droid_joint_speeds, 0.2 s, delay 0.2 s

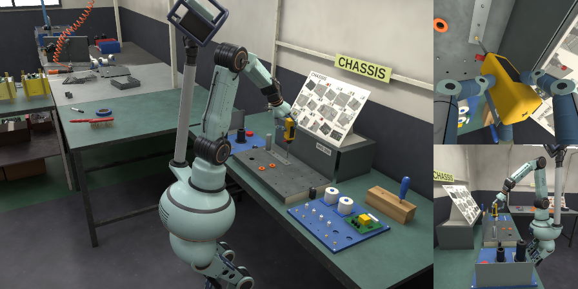R joints -22 -2 121 -37 31 59, 446 108 244, 49 -8 -87, 86 -13 50, 39, tips 0 -24 145, 26 15 145, -25 15 146. Torso joints 250. Base. Camera -599 -1187 961, 40 80 -45, 90 -44 0

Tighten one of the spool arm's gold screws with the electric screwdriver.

[0.00, 0.00, 0.00, 0.00, 0.00, 0.00, 0.83, 0.000, -0.005, 0.005, -0.004, 0.000, -0.005, 0.001, 0.002, -0.005, 0.000, 0.000, 0.000, 0.00]
